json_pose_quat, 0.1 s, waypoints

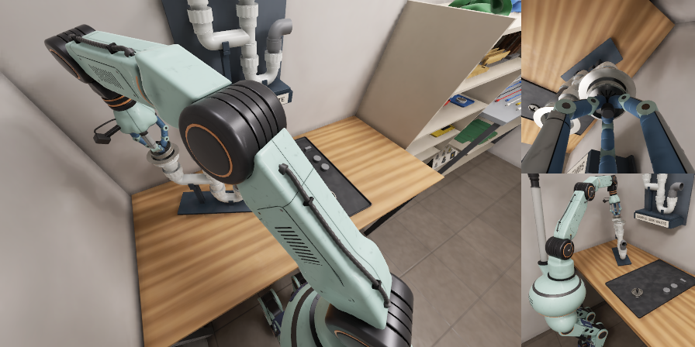R 542 250 338, 6 -12 -99, 100 1 6, 5, tips 0 -12 145, 9 5 144, -9 4 144. Base. Camera 42 174 708, 56 -30 -78, -47 -88 0
{"arm": {"position": [0.542, 0.250, 0.338], "rotation": [0.065, 0.705, 0.706, -0.019], "gripper": 0.005, "thumb": [0.000, -0.012, 0.145], "index": [0.009, 0.005, 0.144], "middle": [-0.009, 0.004, 0.144]}, "base": [0.000, 0.000, 0.000]}

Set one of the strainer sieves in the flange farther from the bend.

{"arm": {"position": [0.540, 0.252, 0.332], "rotation": [0.044, 0.706, 0.707, -0.017], "gripper": 0.000, "thumb": [0.000, -0.009, 0.144], "index": [0.005, 0.003, 0.143], "middle": [-0.005, 0.002, 0.142]}, "base": [-0.001, 0.000, 0.000]}
